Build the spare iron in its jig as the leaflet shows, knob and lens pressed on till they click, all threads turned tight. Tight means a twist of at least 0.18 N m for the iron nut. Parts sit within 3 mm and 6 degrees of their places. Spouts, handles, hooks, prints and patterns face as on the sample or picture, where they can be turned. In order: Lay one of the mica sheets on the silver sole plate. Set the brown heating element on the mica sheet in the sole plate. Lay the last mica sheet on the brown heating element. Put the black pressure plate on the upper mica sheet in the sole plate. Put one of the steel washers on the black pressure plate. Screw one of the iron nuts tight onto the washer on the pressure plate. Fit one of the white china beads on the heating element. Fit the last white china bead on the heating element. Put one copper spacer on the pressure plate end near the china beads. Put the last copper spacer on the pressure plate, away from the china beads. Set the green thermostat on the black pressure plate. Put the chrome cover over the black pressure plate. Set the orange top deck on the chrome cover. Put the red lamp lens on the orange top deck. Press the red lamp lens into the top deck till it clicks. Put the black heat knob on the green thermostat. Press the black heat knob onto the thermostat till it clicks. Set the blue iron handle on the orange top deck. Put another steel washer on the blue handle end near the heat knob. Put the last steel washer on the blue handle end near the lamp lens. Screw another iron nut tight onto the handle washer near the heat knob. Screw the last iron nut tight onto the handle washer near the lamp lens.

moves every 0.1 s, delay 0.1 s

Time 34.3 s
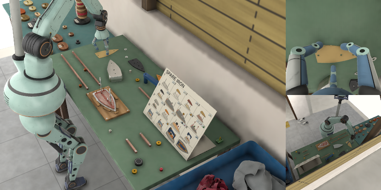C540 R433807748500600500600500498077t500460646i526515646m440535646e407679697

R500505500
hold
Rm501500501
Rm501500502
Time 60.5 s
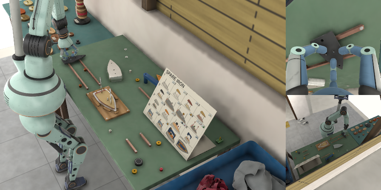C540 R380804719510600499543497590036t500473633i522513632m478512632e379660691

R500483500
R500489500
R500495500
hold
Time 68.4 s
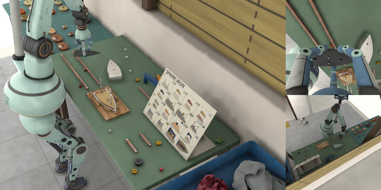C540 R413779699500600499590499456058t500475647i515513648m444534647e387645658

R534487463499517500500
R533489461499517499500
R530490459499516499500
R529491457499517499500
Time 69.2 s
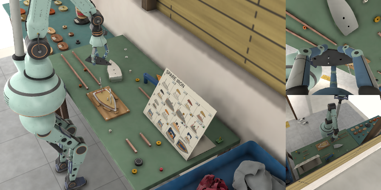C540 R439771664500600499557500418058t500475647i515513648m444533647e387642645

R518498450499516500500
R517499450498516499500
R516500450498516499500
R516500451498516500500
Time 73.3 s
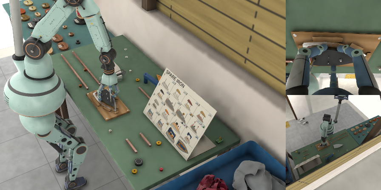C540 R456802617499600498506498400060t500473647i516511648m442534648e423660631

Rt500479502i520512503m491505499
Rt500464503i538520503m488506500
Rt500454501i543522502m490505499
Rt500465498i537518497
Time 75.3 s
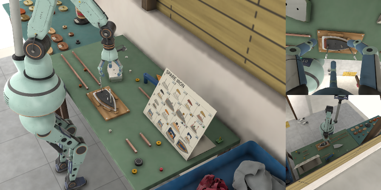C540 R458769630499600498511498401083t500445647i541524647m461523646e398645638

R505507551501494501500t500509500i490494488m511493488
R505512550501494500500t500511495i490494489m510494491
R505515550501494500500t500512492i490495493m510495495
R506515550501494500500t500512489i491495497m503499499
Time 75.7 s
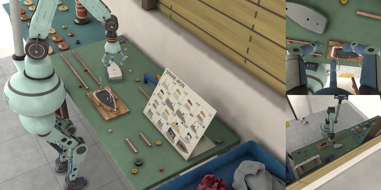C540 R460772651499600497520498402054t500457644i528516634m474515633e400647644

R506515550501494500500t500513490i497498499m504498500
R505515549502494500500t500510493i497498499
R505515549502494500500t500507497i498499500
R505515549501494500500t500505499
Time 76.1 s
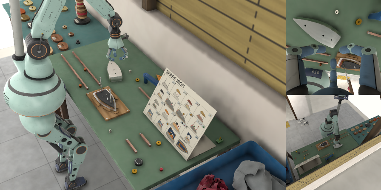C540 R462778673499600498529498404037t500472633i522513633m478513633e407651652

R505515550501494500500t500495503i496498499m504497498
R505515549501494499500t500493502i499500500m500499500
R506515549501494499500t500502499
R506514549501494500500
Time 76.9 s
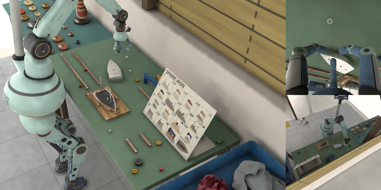C540 R467792719499600498547499412032t500476633i521512632m479512632e419671678

R505514549501494499500
R505514549502494500500
R505514547502494500500
R505514546501494500500
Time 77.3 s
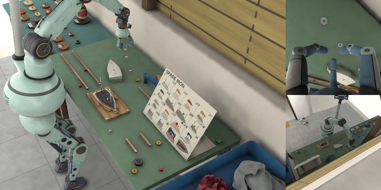C540 R469797738499600499554500416032t500476633i521512632m479512632e421681687

R504512541501495499500
R503509530501496499500
R502505519
R502502508
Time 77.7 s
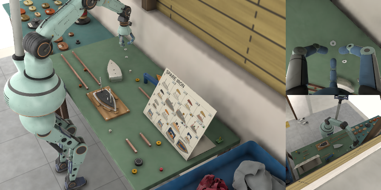C540 R471801754500600499560500420032t500476633i521512632m479512632e422695697

hold
hold
R500504499
R500509500
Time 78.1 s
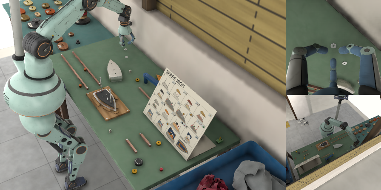C540 R471802755500600500560500420032t500476633i521512632m479512632e422697697

R500514500
R500518500
R500517500
R500515500
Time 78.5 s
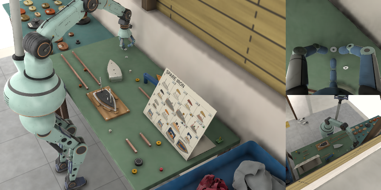C540 R471808755500600500560500420032t500476633i521512632m479512632e423700698

R500511499
R500508499
R500505500500499500500
hold
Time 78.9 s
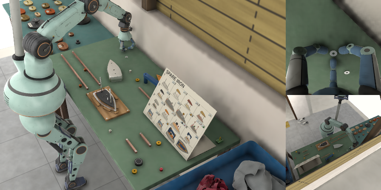C540 R471812755500600500560500420032t500476632i521512632m479512632e424703699

hold
Rt500504501i496498501m504498501
hold
Rt500504500
Rt500504500i496497500m504498500
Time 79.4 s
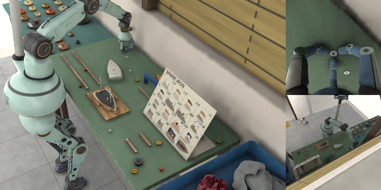C540 R471812755500600500560500420027t500479633i518511632m481511632e424703699

Ri496497500m504498500
Rt500503500i496497500m504498500
Rt500503500i496498500m504498500
Rt500503500i496498500m504498500
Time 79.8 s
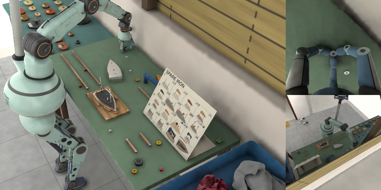C540 R471812755500600500560500420017t500483632i514508632m485508632e424703699

Rt500504501i496498501m504498501
Rt500499500i499500500m501500500
Rt500501498i497498497m503498497
Rt500502497i496498496m504497496
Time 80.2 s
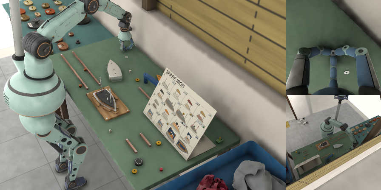C540 R471812755500600500560500420013t500485633i512507633m487508633e424703699

R500502500m504498497
R500498500
R500492499
R499482495
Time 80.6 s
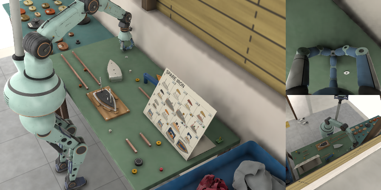C540 R471812755500600500560500420014t500484632i512507632m487507632e424703699

R498475489
R497476474500498500500
R495481458499496500500
R494484451499496500500
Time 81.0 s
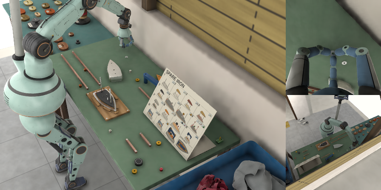C540 R470803749500600500561500421014t500484632i512507632m487507632e423692695

R494486450499496500500
R494488450499496500500
R494489450499496500500
R494489450499496500500
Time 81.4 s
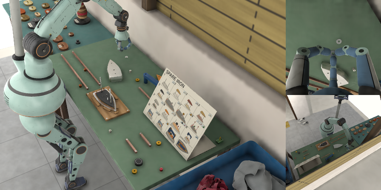C540 R467797724501600500567499426014t500484632i512507632m487507632e420673680

R493489449498496500500
R493490450498496500500
R494489449499496500500
R494489450499496500500
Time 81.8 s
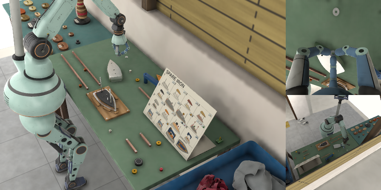C540 R465792705502600498571498429014t500484632i512507632m487507632e417665671

R494489450499496500500
R494490450499496500500
R494490450498496501500
R494489451498496500500
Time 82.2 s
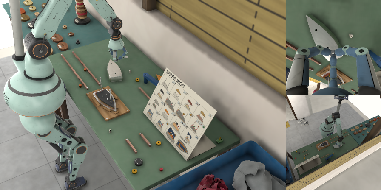C540 R462787680502600498576497435014t500484632i512507632m487507632e412655657

R494489450499496500500
R493489449499496500500
R494490449498496500500
R494490450498496500500
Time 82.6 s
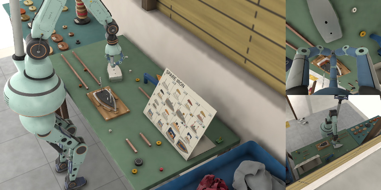C540 R459783660502600498579497439014t500484632i512507632m487507632e407651650

R494489449498496500500
R494489450499496500500
R494489450499496500500
R494490450498496500500
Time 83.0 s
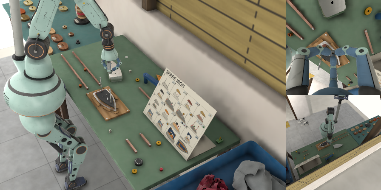C540 R456778636503600497583496445014t500484632i512507632m487507632e400646640

R495492450498496500500
R495500453498496501500
R496511458498496501500
R498525471
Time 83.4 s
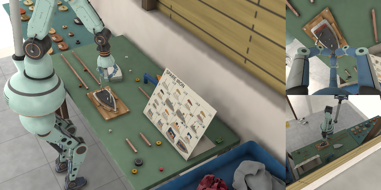C540 R453776617503600496586495449014t500484632i512507632m487507632e399646635

R499535483499499500500
R500539493
R500538499
R500530501
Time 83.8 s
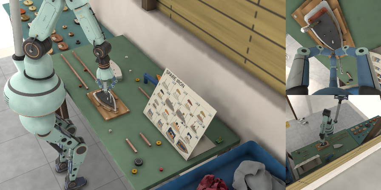C540 R453789608502600495587496452014t500484632i512507632m487507632e411652629

R499521500
R499511500
hold
hold
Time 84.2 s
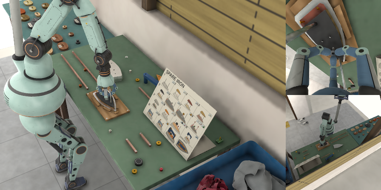C540 R452799608503600495587495452014t500484632i512507632m487507632e419657627

hold
R501502500
R502503500
R502504501
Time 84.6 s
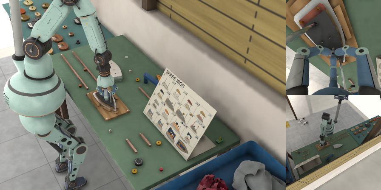C540 R453800608503600495587495452014t500484632i512507632m487507632e420657627

R500504501
R499504500
R500503500
R500502500
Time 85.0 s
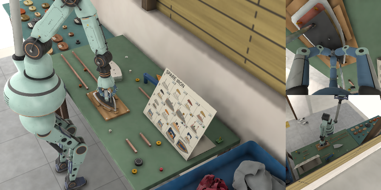C540 R453801608503600495587495452014t500484632i512507632m487507632e421659627

R500501500
hold
hold
R500502500
R500504500
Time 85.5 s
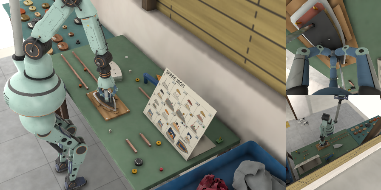C540 R453802608503600495587495452014t500484632i512507632m487507632e421659627

R500504500
R500504500
hold
hold
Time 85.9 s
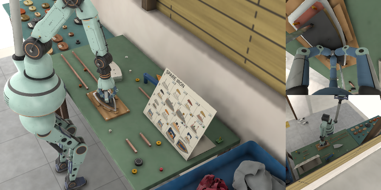C540 R453803608503600495587495452014t500484632i512507632m487507632e423660626

hold
Rt500501500i498499499m502499499
Rt500500499i499500500m501500500
Rt500498500i502501500m498501500
Rt500495500i504502500m496502500
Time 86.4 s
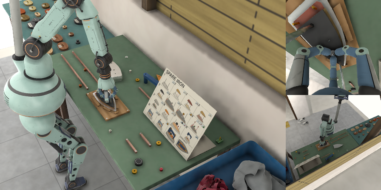C540 R453803608503600495587495452014t500484632i512507632m487507632e423660626

Rt500495501i506504500m494503500
hold
hold
Rt500499500
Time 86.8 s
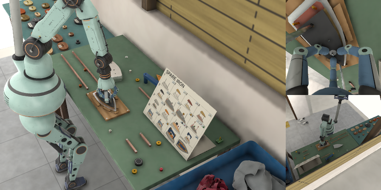C540 R453803608503600495587495452025t500479632i517510632m482510632e423660626

hold
Ri501500500
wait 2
R500495500t500496500i503502500m497502500
R500488500
R500477500
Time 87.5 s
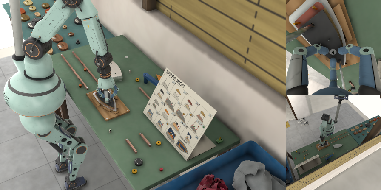C540 R453802608503600495587495452030t500477632i520511632m480511632e422660626

R500467500
R500459500
R500455500
R500454500502500501500
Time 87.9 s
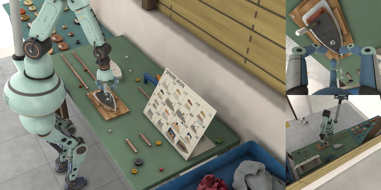C540 R453787608503600495587495452034t500474632i521512632m478512632e411652629

R500457499503500502500
R501468499503500502500
R501481500503500502500
R501491500502500502500
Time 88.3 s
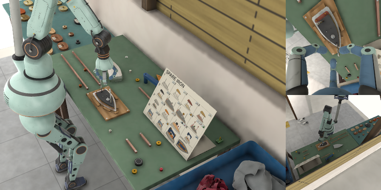C540 R453770608501600499588498452034t500474632i522512632m478512632e398645633

hold
hold
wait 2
B499499500
B498495500
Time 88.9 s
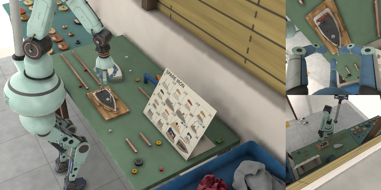C540 R453769608500600500588500452034t500474632i522512632m478512632e397645632

B495490500
B493485500
B490481500
B488477500
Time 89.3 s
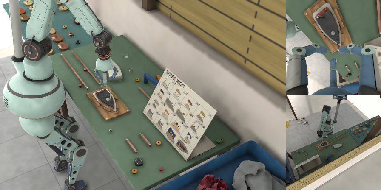C540 R453769602500600500588500452034t500474632i522512632m478512632e398645626

B486473500
B485469500
B484467500
B483466499
